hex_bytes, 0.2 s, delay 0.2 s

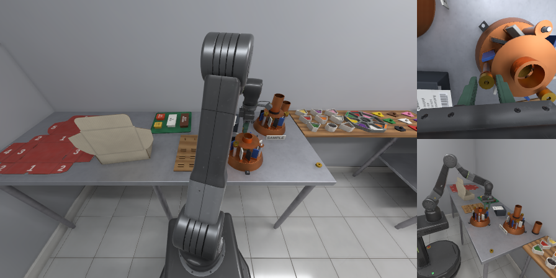R 195 504 638, 0 100 0, -14 0 -99, 34. Base. Head -6 42. Camera 646, 0 67 74, 100 0 0

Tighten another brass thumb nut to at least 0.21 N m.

8027FB8007FF7FE268B1F800800800800800
